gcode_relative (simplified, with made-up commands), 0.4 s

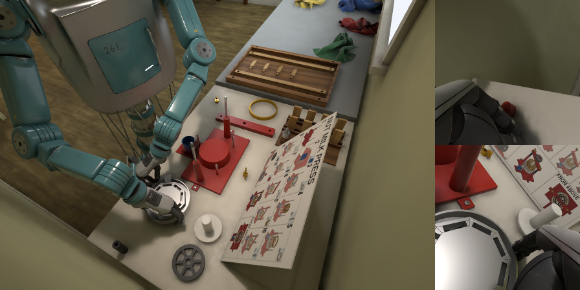R 510 -211 812, -18 -13 -98, 81 54 -22, 96, tips 15 -12 123, 19 111 122, 4 106 125. L 387 -163 796, 7 0 -100, 15 99 1, 0, tips 15 -42 124, 21 -51 126, 4 -51 124. Base. Camera 862 -243 1482, -49 39 -78, 68 73 -6

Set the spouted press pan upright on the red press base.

T1 G91 G1 X0.0 Y0.0 Z0.0 A0.0 B0.0 C0.0 S89.9
T1 M100 (index) 2.7 -8.0 3.1
T2 G91 G1 X0.7 Y0.6 Z0.6
T2 M100 (middle) 0.1 1.1 -0.1
